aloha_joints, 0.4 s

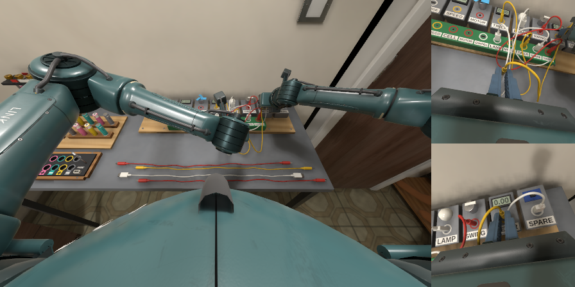R joints 85 42 -104 91 41 -51 73, 639 -216 69, 70 -1 -71, -1 -100 0, 9. L joints 90 9 -105 114 41 -91 110, 448 -30 108, 71 -1 -70, -1 -100 0, 9. Torso joints 376. Base. Head 0 52. Camera 104 0 477, 62 0 -79, 0 -100 0
[1.569, 0.159, -1.825, 1.987, 0.707, -1.582, 1.919, 0.08, 1.487, 0.728, -1.813, 1.582, 0.719, -0.884, 1.272, 0.08, 0.376, 0.000, 0.000, 0.000, 0.002, 0.906]

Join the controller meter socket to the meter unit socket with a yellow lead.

[1.568, 0.159, -1.825, 1.982, 0.708, -1.578, 1.915, 0.00, 1.444, 0.715, -1.815, 1.555, 0.684, -0.862, 1.291, 0.00, 0.376, 0.000, 0.000, 0.000, 0.002, 0.905]
